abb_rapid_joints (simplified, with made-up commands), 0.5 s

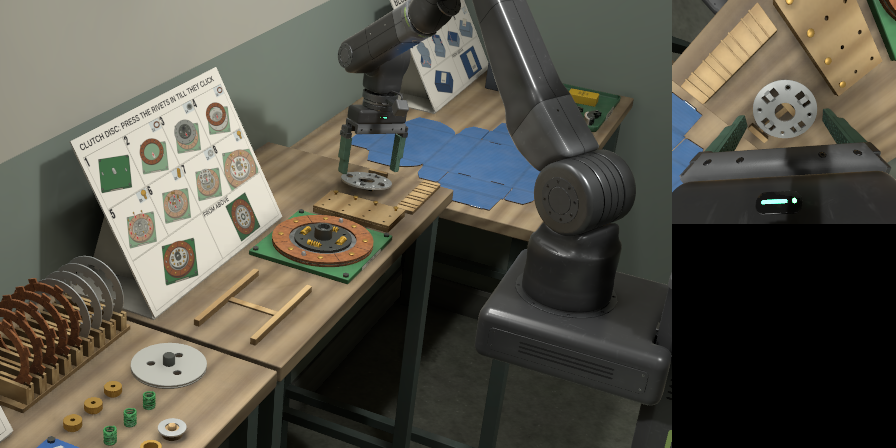R joints 27 51 76 9 57 5, 531 -278 44, 1 14 -99, 59 80 12, 110. Torso joints 490. Base. Camera -200 1625 939, 34 -82 -45, -91 -42 7
MoveAbsJ [26.7,51.2,75.5,8.7,56.7,4.6], v10, fine, tool0;
g_MoveTo 110.0;
Set_torso [490.3];
Set_base [0.0,0.0,0.0];

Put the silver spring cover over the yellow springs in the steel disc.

MoveAbsJ [26.5,52.4,75.7,9.0,55.6,4.4], v10, fine, tool0;
Set_base [0.1,0.0,0.0];
